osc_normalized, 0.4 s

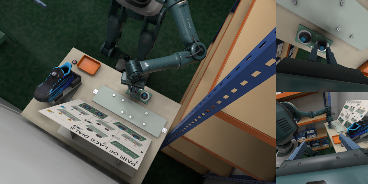R 325 -237 247, 6 97 -22, 100 -6 2, 110. L 459 280 43, 1 0 -100, 26 -97 0, 27. Base. Camera 778 473 1015, -30 -16 -94, -50 87 1

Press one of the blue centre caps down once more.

[0.000, 0.000, 0.000, 0.000, 0.000, 0.000, -1.00, -0.001, 0.229, 0.083, 0.000, 0.000, 0.000, 0.88, 0.000, 0.000, 0.000]
